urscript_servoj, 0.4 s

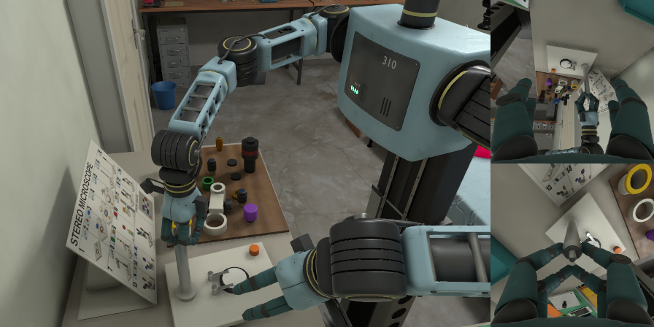R joints 83 -1 -98 53 -90 79 7, 541 25 230, 0 0 -100, -69 -73 0, 19, tips 18 -17 130, 19 18 131, -19 4 126, -19 -5 126. L joints 117 79 -121 107 -57 67 25, 443 275 347, 6 -54 -84, 99 12 0, 112, tips 19 66 131, 19 -66 131, -19 -66 131, -19 66 131. Torso joints 856. Base. Camera 623 567 811, -29 -75 -59, -93 36 1
servoj([1.4531, -0.0178, -1.7190, 0.9170, -1.5744, 1.3813, 0.1294]) # right
rq_move(212) # right
set_thumb([0.018, -0.017, 0.130]) # right
set_index([0.019, 0.018, 0.131]) # right
set_middle([-0.019, 0.004, 0.126]) # right
set_ring([-0.019, -0.005, 0.126]) # right
servoj([2.0349, 1.3847, -2.1151, 1.8711, -0.9991, 1.1758, 0.4432]) # left
rq_move(0) # left
set_thumb([0.019, 0.066, 0.131]) # left
set_index([0.019, -0.066, 0.131]) # left
set_middle([-0.019, -0.066, 0.131]) # left
set_ring([-0.019, 0.066, 0.131]) # left
set_torso([0.856])
set_base([0.000, 0.000, 0.0000])

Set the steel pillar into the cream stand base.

servoj([1.4373, -0.1177, -1.7039, 0.7016, -1.5619, 1.3875, 1.1293]) # right
rq_move(246) # right
set_thumb([0.019, 0.015, 0.112]) # right
set_index([0.019, -0.029, 0.094]) # right
set_middle([-0.019, -0.027, 0.100]) # right
set_ring([-0.019, 0.027, 0.101]) # right
servoj([2.0351, 1.3839, -2.1151, 1.8721, -0.9993, 1.1748, 0.4446]) # left
set_base([0.000, 0.000, -0.0004])
